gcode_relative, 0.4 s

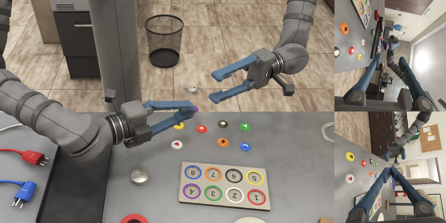R 499 -59 852, 8 99 -13, 4 13 99, 3. L 484 45 864, -3 -100 0, 0 0 100, 55. Camera 939 -405 1383, -60 40 -69, 55 84 0

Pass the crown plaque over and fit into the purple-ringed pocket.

T1 G91 G1 X38.9 Y-23.0 Z-21.9 A-15.1 B2.9 C-6.0 S0.5
T2 G91 G1 X0.0 Y8.1 Z-0.2 A0.0 B0.0 C0.0 S58.0
